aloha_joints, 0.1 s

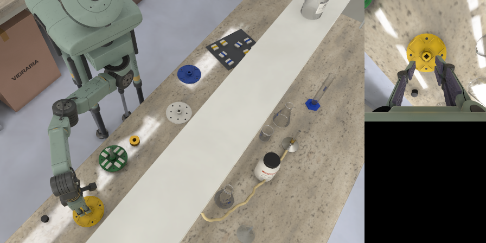R joints 74 107 -84 54 -79 105 -97, 675 -458 980, 0 0 -100, 98 -19 0, 45. Torso joints 597. Base. Camera 1183 -384 2219, -40 33 -86, 62 79 2
[1.286, 1.876, -1.469, 0.935, -1.383, 1.829, -1.693, 0.38, 0.597, 0.000, 0.000, 0.000]

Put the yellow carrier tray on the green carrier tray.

[1.293, 1.859, -1.474, 0.960, -1.388, 1.812, -1.680, 0.38, 0.597, 0.000, 0.000, 0.000]
